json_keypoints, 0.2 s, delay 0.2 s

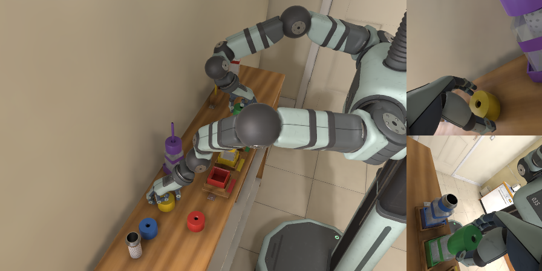R 442 -9 171, 0 0 -100, -87 -50 0, 46, tips 13 9 105, 20 67 105, 5 68 105, -8 36 47. L 566 335 33, 1 0 -100, -87 -50 -1, 65, tips 13 -1 105, 20 -80 106, 5 -76 106, -8 -34 56. Base. Camera 245 875 875, 26 -69 -68, -93 -37 2
{"right": {"points": [441.8, -9.2, 290.5, 471.0, 7.6, 170.6, 413.7, -25.6, 170.4], "thumb": [12.6, 8.8, 104.6], "index": [20.4, 67.3, 105.5], "middle": [4.8, 68.0, 105.3], "ring": [-8.2, 35.9, 47.0]}, "left": {"points": [564.8, 334.4, 153.3, 528.9, 314.0, 33.0, 602.2, 356.0, 33.7], "thumb": [12.6, -1.1, 105.0], "index": [20.1, -80.1, 105.7], "middle": [5.2, -76.4, 105.5], "ring": [-8.3, -33.8, 55.9]}, "base": [0.0, 0.0, 0.000]}

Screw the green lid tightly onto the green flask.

{"right": {"points": [441.5, -9.2, 273.1, 464.5, 3.4, 153.2, 419.3, -21.7, 153.0], "thumb": [13.8, 25.6, 102.4], "index": [19.8, 59.6, 104.6], "middle": [4.4, 60.0, 104.3], "ring": [-8.2, 35.5, 47.3]}, "left": {"points": [564.6, 333.8, 145.5, 532.1, 316.2, 25.2, 597.8, 353.7, 25.8], "thumb": [12.7, -5.6, 104.6], "index": [19.9, -77.3, 105.7], "middle": [5.2, -74.6, 105.0], "ring": [-8.3, -33.9, 55.1]}, "base": [0.0, 0.2, 0.000]}
